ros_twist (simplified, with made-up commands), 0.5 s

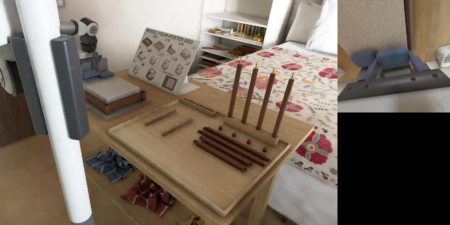R 833 177 123, 10 15 -98, -84 54 0, 77. Base. Camera -222 -400 571, 86 15 -49, 19 -98 5

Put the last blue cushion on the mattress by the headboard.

twist: {linear: {x: 0.005, y: 0.005, z: -0.046}, angular: {x: 0.00, y: 0.00, z: 0.00}}
gripper: {position: 0.067}
cmd_vel: {linear: {x: 0.000, y: 0.000}, angular: {z: 0.000}}
